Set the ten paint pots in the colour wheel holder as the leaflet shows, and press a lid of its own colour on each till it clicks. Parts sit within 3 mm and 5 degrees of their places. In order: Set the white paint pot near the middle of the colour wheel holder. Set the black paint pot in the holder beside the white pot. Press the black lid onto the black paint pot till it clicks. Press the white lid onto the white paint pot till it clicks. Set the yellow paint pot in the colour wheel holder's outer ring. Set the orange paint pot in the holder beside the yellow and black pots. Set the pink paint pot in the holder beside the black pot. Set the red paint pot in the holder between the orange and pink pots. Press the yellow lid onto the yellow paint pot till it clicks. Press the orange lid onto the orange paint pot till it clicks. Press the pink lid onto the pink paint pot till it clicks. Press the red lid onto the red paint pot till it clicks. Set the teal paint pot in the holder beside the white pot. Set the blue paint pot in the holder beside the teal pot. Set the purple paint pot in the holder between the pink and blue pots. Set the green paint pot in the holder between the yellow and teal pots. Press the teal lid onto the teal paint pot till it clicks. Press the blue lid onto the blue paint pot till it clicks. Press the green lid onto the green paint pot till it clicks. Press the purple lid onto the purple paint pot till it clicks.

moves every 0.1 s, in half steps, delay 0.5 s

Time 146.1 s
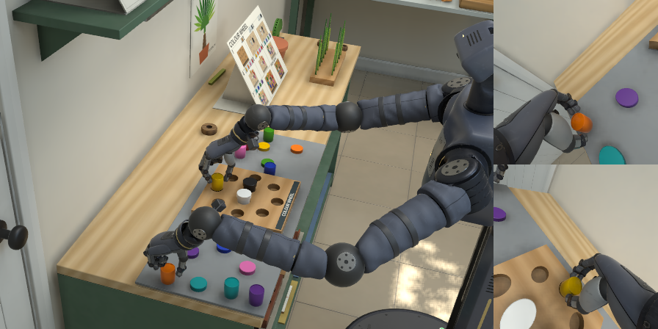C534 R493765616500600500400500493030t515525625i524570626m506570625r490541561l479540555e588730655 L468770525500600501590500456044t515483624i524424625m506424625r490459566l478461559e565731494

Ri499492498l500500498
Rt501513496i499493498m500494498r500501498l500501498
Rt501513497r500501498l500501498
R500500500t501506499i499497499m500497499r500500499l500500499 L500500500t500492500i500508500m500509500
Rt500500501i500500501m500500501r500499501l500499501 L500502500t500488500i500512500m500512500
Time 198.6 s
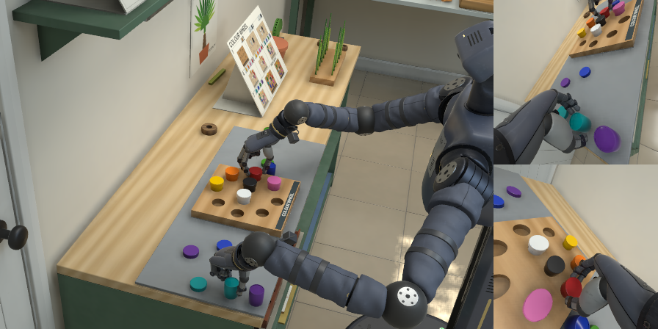C534 R521767631499600500400499493033t514520624i523568625m504569625r490543556l478542551e607745678 L507770515500600500556500417045t515483624i524423625m506423625r490460566l479461559e591729464

hold
hold
R502514501t505543482i497478492m499479491
hold
R497502501500500500500t505542483i497479492
hold
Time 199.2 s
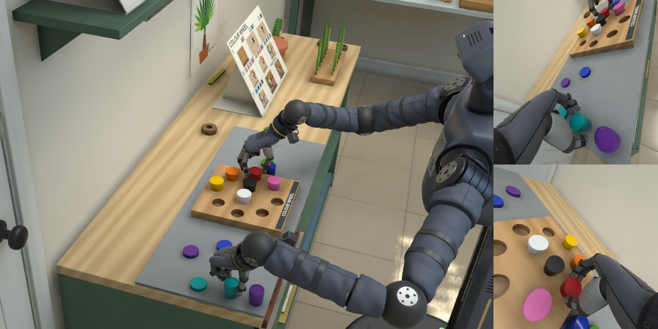C534 R521767631499600500400499493033t514520624i525568625m506569625r490543556l478542551e607745678 L507771515500600500556500417045t515483624i524423625m506423625r490460566l479461559e590729464

hold
Ri497479493m501480492
R500500500
hold
hold
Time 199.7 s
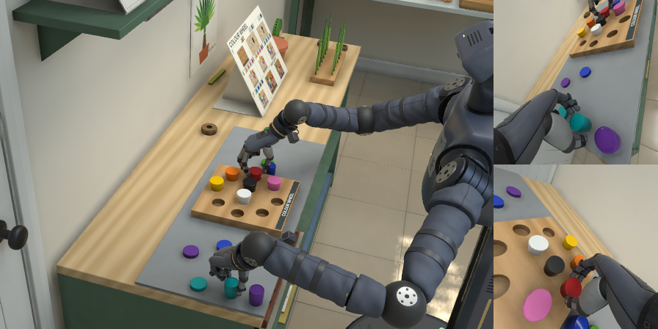C534 R521767631499600500400499493033t514520624i524568625m504568625r490543556l478542551e607745678 L507771515500600500556500417045t515483624i524423625m506423625r490460566l479461559e590729464

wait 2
Rt502523494i498489497m500489496 L500502500t500492500i500508500m500508500
Rt500499500i500499500m500499500 L500504500t500488500i500512500m500511500
Rt500499500i500501500m500501500 Lt500492500i500508500m500508500
R500502500t500498500i500503500m500503500 Lt501491498i499503499m500503499r500500499l500500499
R502508501t500498500i500504500m500504500 L500498500t503473491i498510496m500510495r500500497l500500498
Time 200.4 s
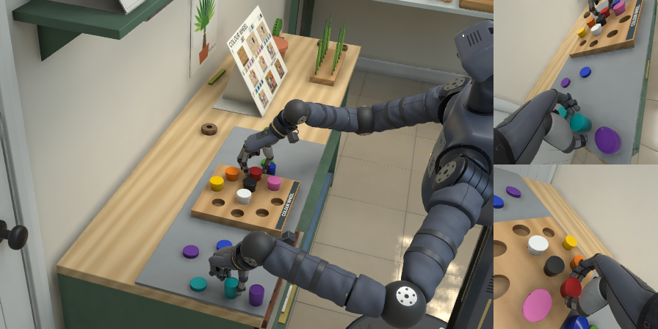C534 R521766631499600500400499493033t514520624i525568625m506569625r490543556l478542551e607745678 L507771515500600500556500417045t515483624i524423625m506423625r490460566l479461559e590729464

R502512501501500498500t501496500i500507500m500507500r500499502l500499501 L500494500t505459481i497518493m499518491l501500497
Rt501498500i499505500m500505500r500500504l501497503 L499482506t505459481i498521493m499520491r500500497
R502500501t501500500r500499504l501498505 L501472519500498500500t504459480i498524492m499522490r500500497l501499497
Rt500502500m501501500r500497504 L501468547500494500500
R500496500t500502500m501500500r500497504 L502468574500492500500r500500497l500500498
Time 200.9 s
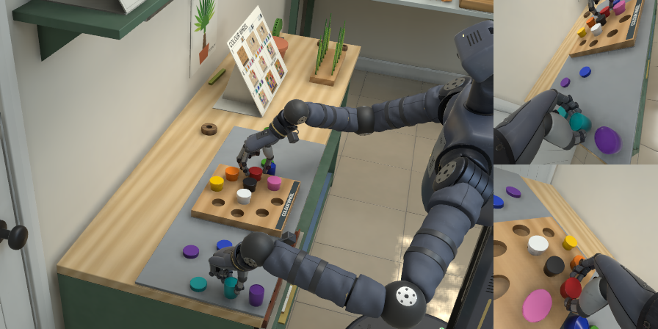C534 R521767631499600500400499493039t514517624i525571625m506571625r490543556l478542551e607745678 L507771515500600500556500417030t515476624i524431625m506431625r490460565l479461559e590729464

R500488500r500499505l500501503 L501472592500488500500t504460481l500500498
R501478503t500501500 L501478601500486500500t504461482i496521493m501521491r500499497l500500498
R506468506500506500500r500500502l500500502 L501482604500484500500t504463483l500499498
R512466511500512500500r500500501 L501484604500482500500t503464484i496519494m500520492
R520476522500518500500l500500501 L500486606502482501500t503465485m499519493r499499499l500499499
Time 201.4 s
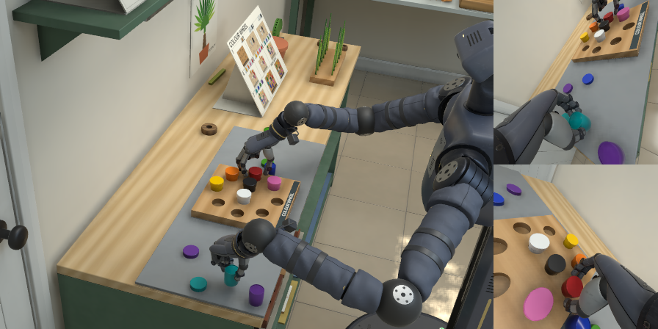C534 R521768631500600500400500493046t515516624i524576626m506577625r490541561l478539556e607746678 L507765522500600500558500419026t516473624i525432625m505431624r490460560l479460555e589729465

R528490532500524500500l501500501 L500490606502482501500t503466486i497519494l500499499
R532502534498526499500 L500494606500482500500t503467486i497519494r500499499
R530508533499526497500 L501496604500484500500t503467487m500518493r500499499l500499499
R528516532501524498500 L501500597499486502500t502468487i497518495
R527520529501520498500 L500506582499490502500r500499499
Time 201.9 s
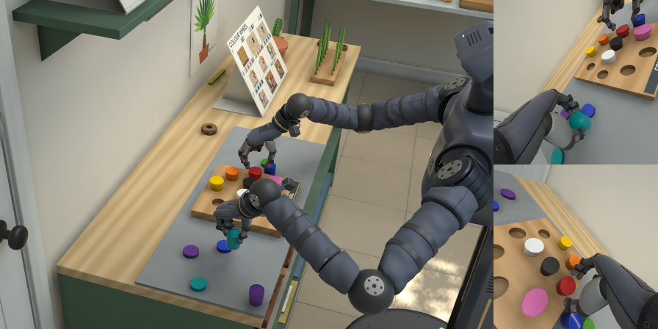C534 R523761633500600500400500499044t515517624i524576626m507577625r490540566l478540558e606744679 L507760550501600500569499428027t515473624i524431625m506431625r490459557l479460552e578734477

R521520519501514498500 L502510558500494500500t502469488i497517495
R514516512500508500500 L501510535
L500506516
Lt503470489m499517494
hold
